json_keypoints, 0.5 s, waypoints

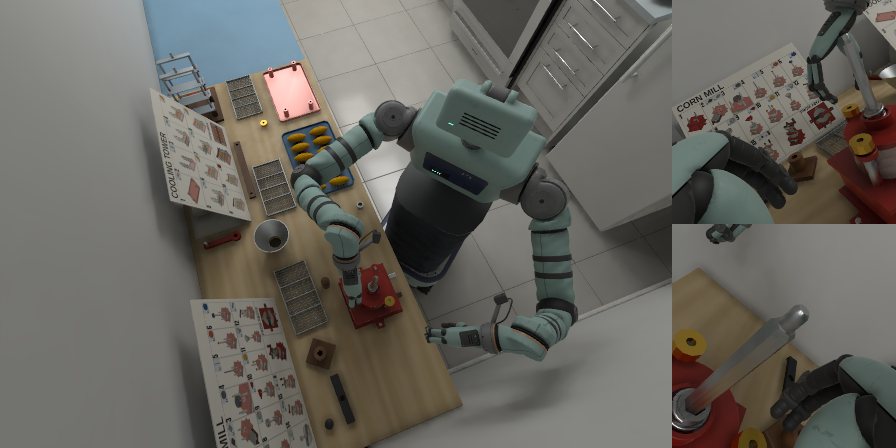R 584 -60 174, 0 0 -100, 78 63 0, 32, tips 13 17 105, 18 62 105, 3 62 105. L 550 161 181, -5 -42 -91, -75 62 -25, 32, tips 13 -17 105, 18 -62 105, 3 -61 105. Base. Camera 743 22 1047, -31 -24 -92, -55 83 -3
{"right": {"points": [583.2, -60.0, 293.9, 563.3, -75.8, 173.7, 603.8, -43.2, 174.0], "thumb": [12.9, 17.1, 104.5], "index": [18.1, 61.5, 104.9], "middle": [3.3, 62.0, 105.3]}, "left": {"points": [555.2, 211.4, 290.0, 530.1, 177.4, 174.7, 568.9, 145.3, 187.5], "thumb": [12.8, -16.9, 104.6], "index": [17.9, -61.7, 105.1], "middle": [3.1, -61.3, 105.3]}, "base": [0.0, 0.0, 0.000]}

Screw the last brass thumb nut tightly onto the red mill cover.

{"right": {"points": [537.6, -134.8, 307.2, 514.7, -153.3, 187.1, 561.3, -115.8, 187.3], "thumb": [12.9, 13.5, 104.5], "index": [18.1, 66.0, 104.9], "middle": [3.3, 65.5, 105.3]}, "left": {"points": [555.0, 211.0, 290.3, 530.0, 177.1, 175.0, 568.6, 145.0, 187.7], "thumb": [12.9, -16.9, 104.6], "index": [17.9, -61.8, 105.1], "middle": [3.1, -61.0, 105.4]}}
